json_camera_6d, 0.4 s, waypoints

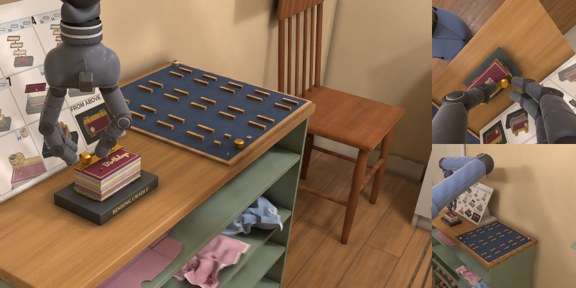R -209 5 931, -7 89 46, -98 3 -21, 26, tips 0 -25 176, 15 24 178, -15 23 178. Camera 1346, 7 -88 -46
{"arm": {"position": [-0.209, 0.005, 0.931], "rotation": [0.200, 0.463, -0.863, -0.977, 0.031, -0.210], "gripper": 0.026, "thumb": [0.000, -0.025, 0.176], "index": [0.015, 0.024, 0.178], "middle": [-0.015, 0.023, 0.178]}}

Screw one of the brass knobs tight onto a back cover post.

{"arm": {"position": [-0.212, 0.006, 0.931], "rotation": [0.738, 0.361, -0.570, -0.670, 0.297, -0.680], "gripper": 0.026, "thumb": [0.000, -0.026, 0.176], "index": [0.015, 0.024, 0.178], "middle": [-0.015, 0.024, 0.178]}}
